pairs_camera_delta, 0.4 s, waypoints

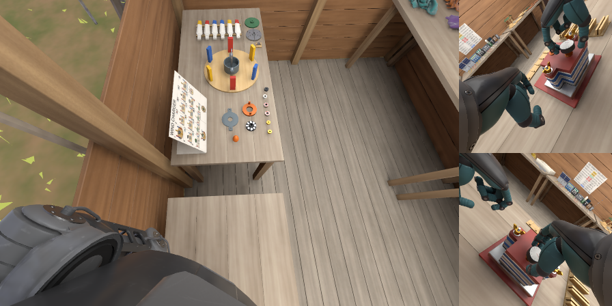R 48 856 588, 0 33 94, 95 -29 10, 45, tips 15 16 124, 24 77 126, 6 76 125, -10 42 59. L 37 705 654, 0 33 94, -89 -43 15, 18, tips 17 -24 107, 17 -70 108, 6 -43 74, -10 -40 66. Base. Camera 998, 0 -33 -94

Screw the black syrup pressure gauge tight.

R: position x=+1 y=-1 z=+1 rotation rx=-0.1 ry=-18.0 rz=-51.1 thumb thumb_x=+0 thumb_y=+0 thumb_z=+0 index index_x=+0 index_y=+0 index_z=+0 middle middle_x=+0 middle_y=+1 middle_z=+0 ring ring_x=+0 ring_y=-1 ring_z=+6 | L: position x=+1 y=+0 z=+0 rotation rx=+0.0 ry=+0.1 rz=+0.0 grip=-1 thumb thumb_x=+1 thumb_y=+0 thumb_z=+1 index index_x=+0 index_y=+0 index_z=+0 middle middle_x=+0 middle_y=+0 middle_z=-1 ring ring_x=+0 ring_y=+0 ring_z=+0 | base forward=+0 left=+0 turn_left=+0.0
